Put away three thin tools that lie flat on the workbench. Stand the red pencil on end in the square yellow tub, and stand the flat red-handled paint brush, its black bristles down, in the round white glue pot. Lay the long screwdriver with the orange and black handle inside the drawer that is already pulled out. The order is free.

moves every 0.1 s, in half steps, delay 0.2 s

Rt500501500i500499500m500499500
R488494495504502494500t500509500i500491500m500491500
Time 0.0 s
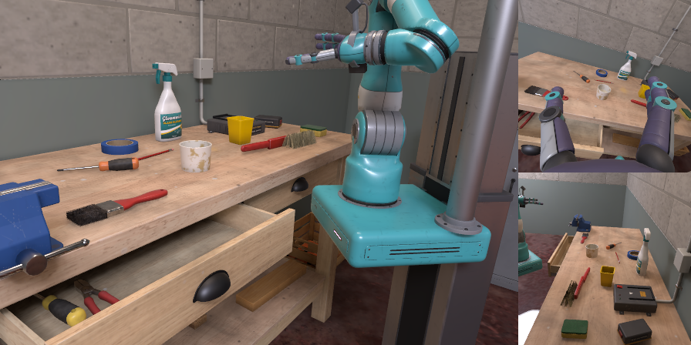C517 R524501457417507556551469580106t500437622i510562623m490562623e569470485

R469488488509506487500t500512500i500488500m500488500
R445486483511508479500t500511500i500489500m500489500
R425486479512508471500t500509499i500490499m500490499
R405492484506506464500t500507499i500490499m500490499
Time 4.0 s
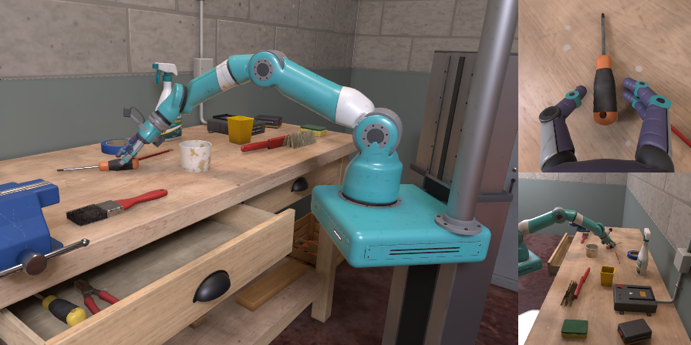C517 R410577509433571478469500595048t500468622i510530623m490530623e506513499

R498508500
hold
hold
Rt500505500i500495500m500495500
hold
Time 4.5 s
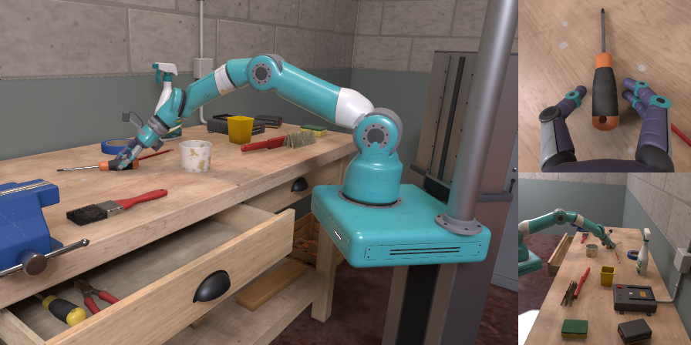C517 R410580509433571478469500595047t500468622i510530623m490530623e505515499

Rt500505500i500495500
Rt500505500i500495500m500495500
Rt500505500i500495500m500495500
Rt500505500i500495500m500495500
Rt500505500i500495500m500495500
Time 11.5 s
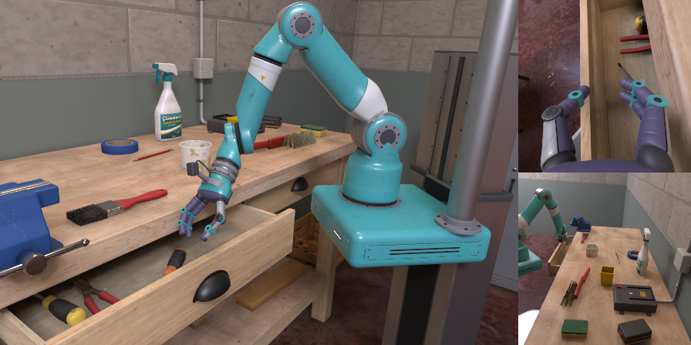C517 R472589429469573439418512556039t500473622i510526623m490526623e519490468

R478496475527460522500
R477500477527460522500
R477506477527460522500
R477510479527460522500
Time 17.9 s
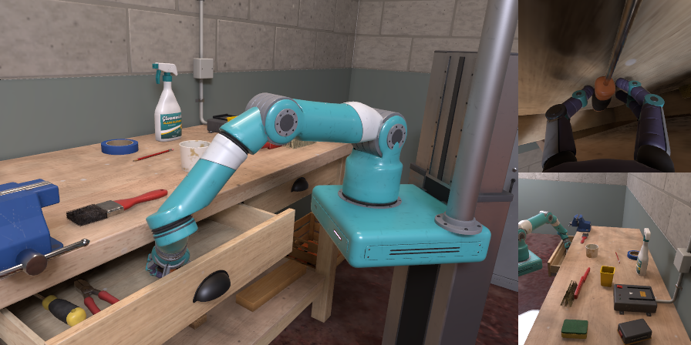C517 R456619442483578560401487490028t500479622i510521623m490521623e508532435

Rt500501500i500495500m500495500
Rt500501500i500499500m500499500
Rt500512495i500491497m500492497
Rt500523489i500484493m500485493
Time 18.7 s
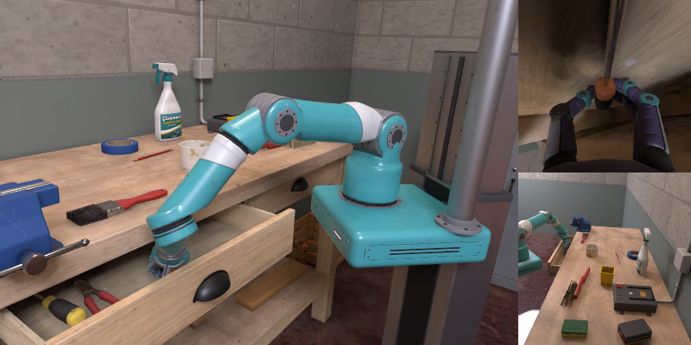C517 R456619442483578560401487490017t500484622i510515623m490515623e508532435

R518494507500520500500
R520494507500522500500
R522494507500524500500
R522494507500524500500
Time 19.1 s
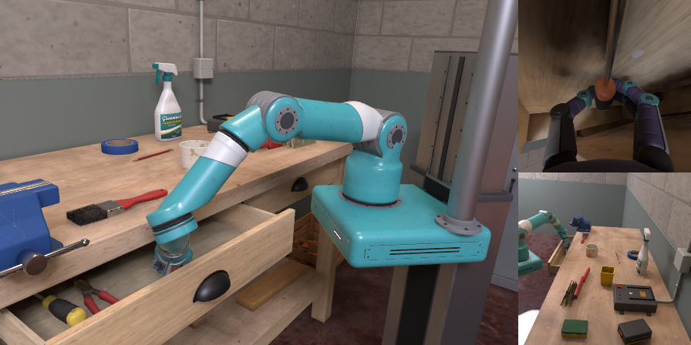C517 R459618443489578562401486501016t500485621i510515623m490515623e508532435

R522496505500524500500
R520498503500522500500
R518498503500518500500
R514498503500516500500
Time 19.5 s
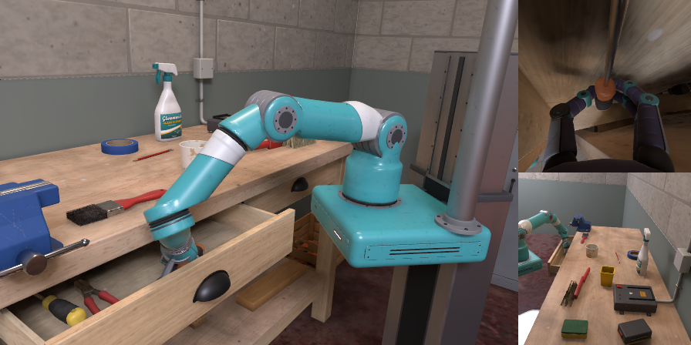C517 R464617444500578563403485518016t500485621i510515623m490515623e507531436

R512498503500512498500
R508498500500508498500
R504498500
hold
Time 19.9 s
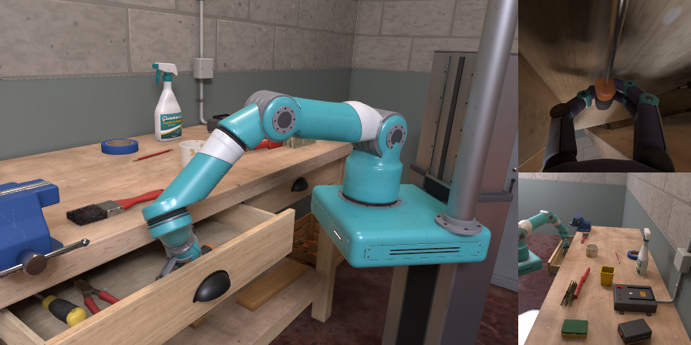C517 R468617445508578562406486530016t500485621i510515623m490515623e507531436

hold
hold
R500502500
R500506500
R500508500
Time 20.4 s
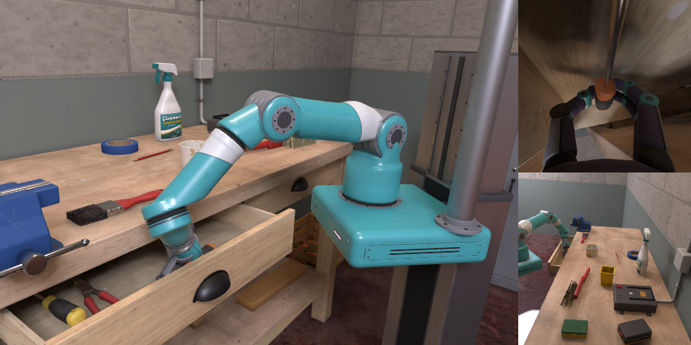C517 R468617445509578562406486531016t500485621i510515623m490515623e507531436

R500508500
R500508500
R500508500
R500506500
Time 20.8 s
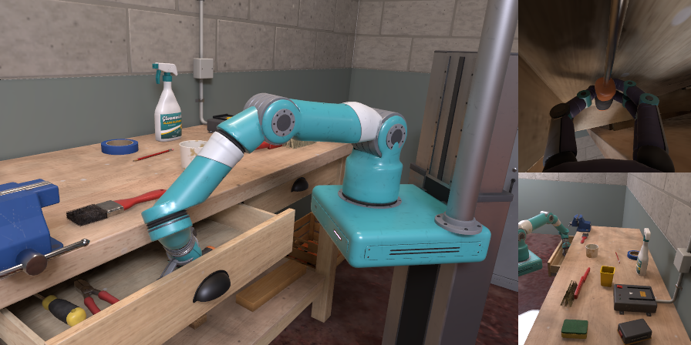C517 R468619445509578562406486531016t500485621i510515623m490515623e507533436

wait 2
R500500500t500525487
Rt500513495i500490496m500490496
Rt500499500i500500501m500500501
Rt500498500i500502500m500502500
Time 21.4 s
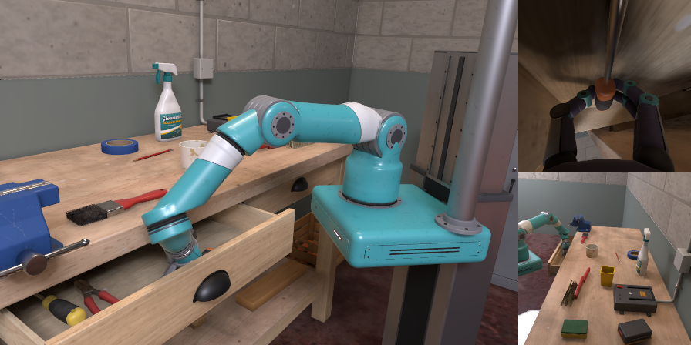C517 R468620445509578562406486531016t500485621i510515623m490515623e506534436

Rt500498500i500503500m500503500
Rt500497500i500504500m500504500
Rt500493500i500507500m500507500
hold
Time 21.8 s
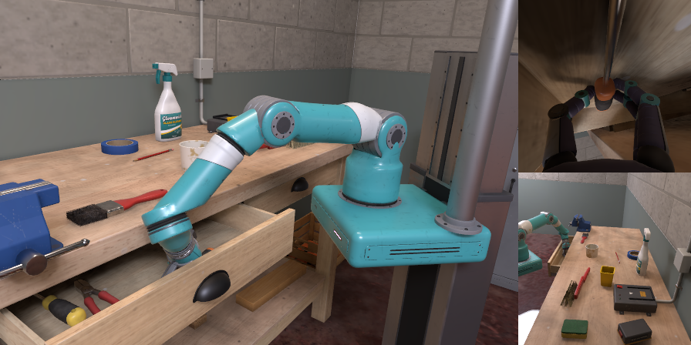C517 R468620445509578562406486531021t500482622i510517623m490517623e507534436

Rm500505500
hold
hold
Rt500499501
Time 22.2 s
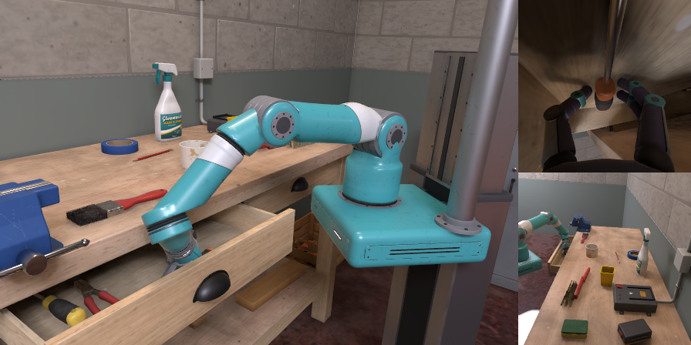C517 R468620445509578562406486531034t500475622i510524623m490524623e506534436

hold
Rt500498501
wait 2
R494498494496498502500
R487494481488496503500t500498500
R484492473482494503500t500499500
R482492471480490505500t500501500
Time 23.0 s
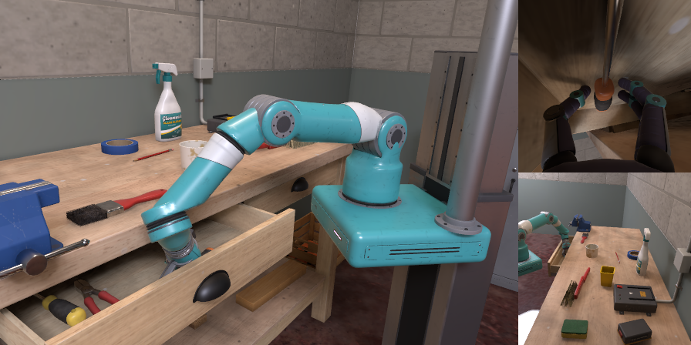C517 R467619444508579560406486531036t500474623i510524623m490525623e507533436

R483494479480490507500
R491498489483492509500
R498500498485496511500
R500498500483498511500
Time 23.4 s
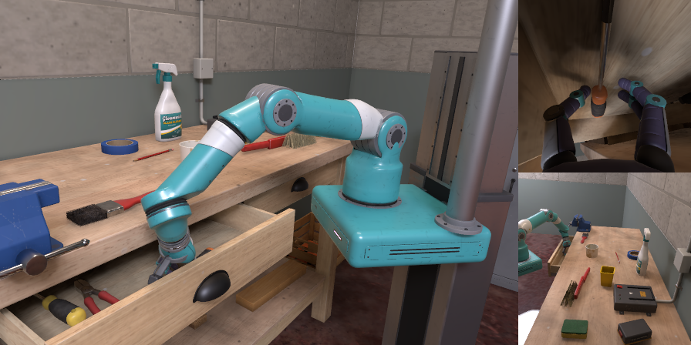C517 R464618438501588548404486526036t500474623i510524623m490525623e507528437

R500498498483500511500
R500498498483498509500
R500498496482496507500
R498498494482494505500
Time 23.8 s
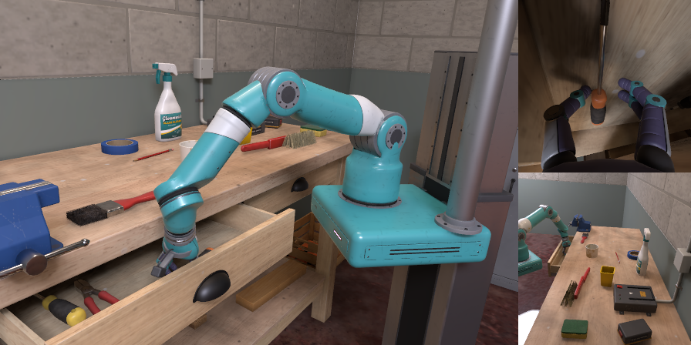C517 R464618438493592538405482527036t500474623i510524623m490525623e508521439

R496498492484490505500
R497500490484488505500
R497500490482488505500
R495498490482488503500
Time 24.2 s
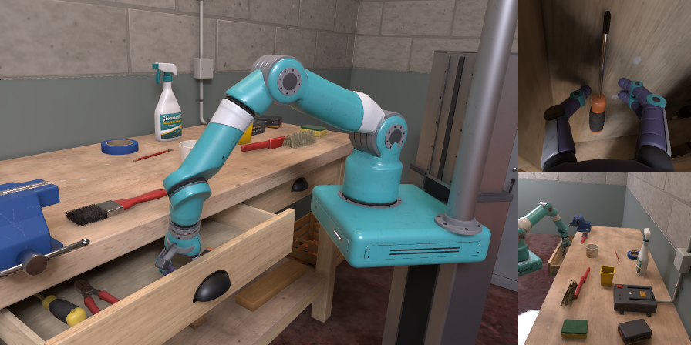C517 R463618436487596525405481523036t500474623i510524623m490525623e509515442

R495498488484486501500
R497498488484486501500
R497496488486488501500
R497494490488488501500
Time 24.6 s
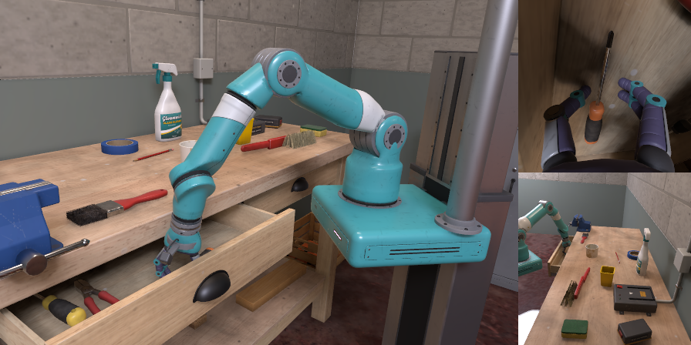C517 R462618433484598511403482516036t500474623i510524623m490525623e509512445

R497494490490488501500
R498492492494488502500
R498492492494488500500
R498492492494488500500
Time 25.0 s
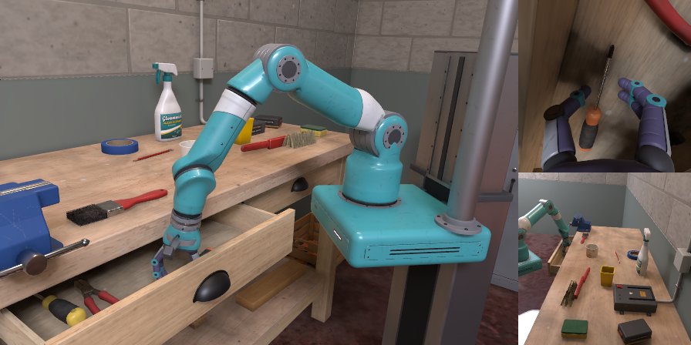C517 R461616430482598501402482509036t500474623i510524623m490525623e509510447

R498492492496488500500
R500492494498486500500
R500492494498484502500
R500492494498484502500
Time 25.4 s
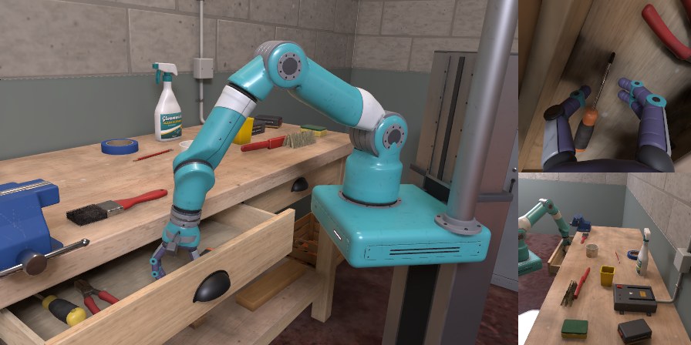C517 R461615428482598496402482500036t500474623i510524623m490525623e510509448

R502490494498482500500
R502490494500480500500
R502488494500480502500
R504488494502478502500
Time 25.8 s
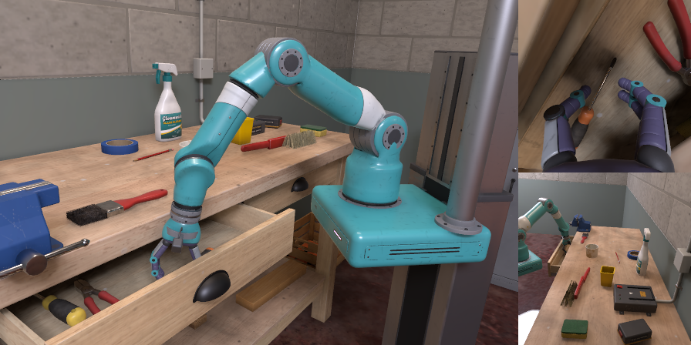C517 R462613427482598492403481487036t500474623i510524623m490525623e510507449

R504484496502474502500
R504480496502472502500
R506468502504472502500
R510450507504474502500
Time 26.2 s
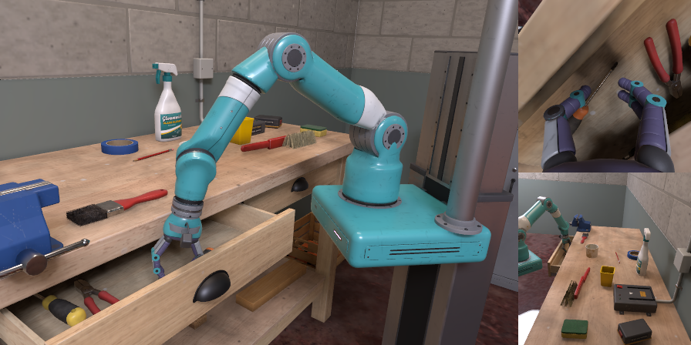C517 R462609426482598490407480469036t500474623i510524623m490525623e512505449

R515430513500488502500
R521416521494506500500
R520410525490518499500
R518414525490520501500
